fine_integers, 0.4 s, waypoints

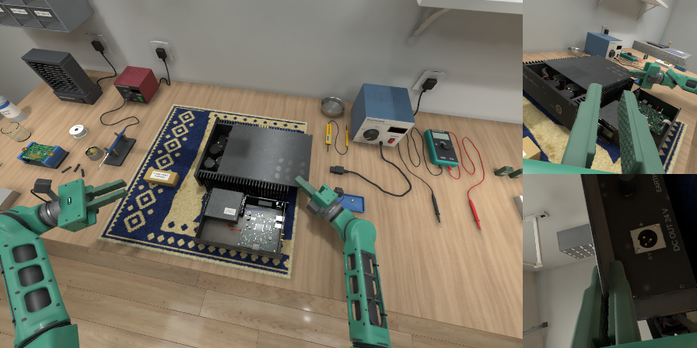R 614 -37 95, 61 79 0, 0 0 -100, 3. L 439 384 225, 58 -81 0, -81 -58 0, 18. Base. Head 10 60. Camera 265 12 698, 49 9 -87, 18 -98 0
61379,-3698,9469,-15045,5181,-5181,288,43936,38384,22500,16518,-8445,16509,1824,0,0,0,1759,10483

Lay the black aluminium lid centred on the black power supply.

61576,-3663,10069,-14803,5084,-5232,31,44044,38336,22481,16504,-8424,16516,1824,-11,-33,0,1770,10483
